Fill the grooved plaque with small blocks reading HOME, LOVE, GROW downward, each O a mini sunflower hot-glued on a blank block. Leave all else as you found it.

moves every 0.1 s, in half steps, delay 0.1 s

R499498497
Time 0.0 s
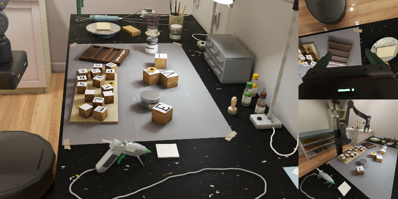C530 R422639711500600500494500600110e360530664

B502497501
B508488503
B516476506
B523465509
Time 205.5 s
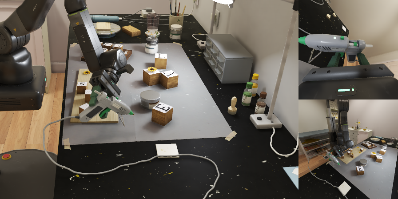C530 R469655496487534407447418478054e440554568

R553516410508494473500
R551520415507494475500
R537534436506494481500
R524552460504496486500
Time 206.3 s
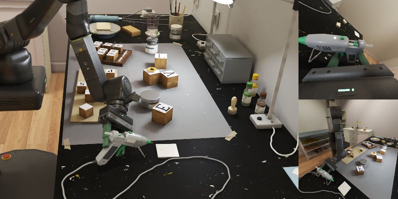C530 R482675474500542409432433470054e444569547

R497534501
R497522501
hold
R498502504503500499512
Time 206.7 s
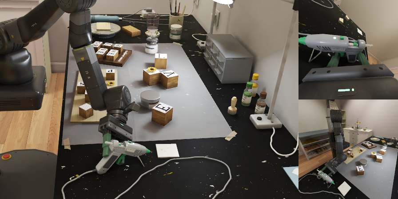C530 R482682473500541409432433470054e447576544

hold
R499502502
hold
hold
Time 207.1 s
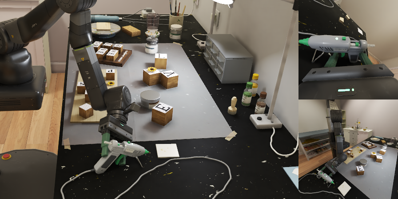C530 R482683474499542409432433469066e447576544

hold
hold
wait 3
R497496503
hold
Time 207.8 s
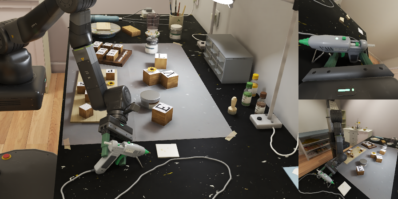C530 R482683474500543410432434469066e447576544

R498496504
hold
hold
R496494500500500500510
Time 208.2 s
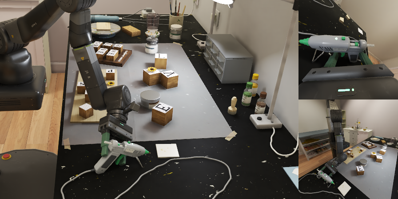C530 R482682474500543409432434469066e447576544

R494492499
R494494499
R497496503
R499490517
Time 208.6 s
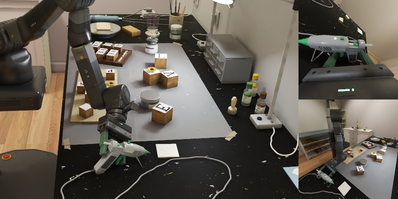C530 R481682474500543410432434469076e446575544

R498482534
R498478545
R498474549
R498466545
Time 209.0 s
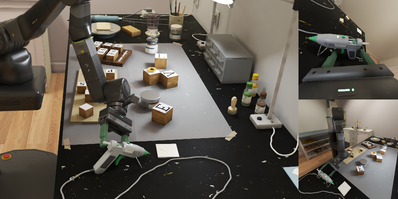C530 R481678481500543409432434469076e447571548

R497456540500500500466
R497438540
R497428547502500501500
R492450568510504502500
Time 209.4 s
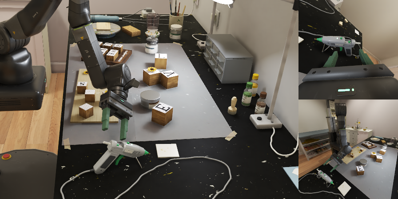C530 R481667490500543410432434469058e444563557

R486480590521510503500
R483498606527510503500
R484506611530508502500
R483508613530508502500
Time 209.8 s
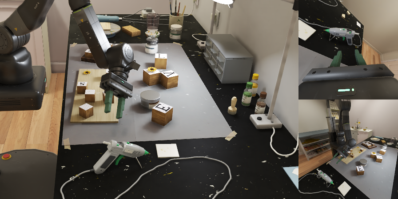C530 R479663510495556418431438462042e440553572

R485508614530506502500
R487508614532504501500
R487508614535502500500
R485508614536502498500
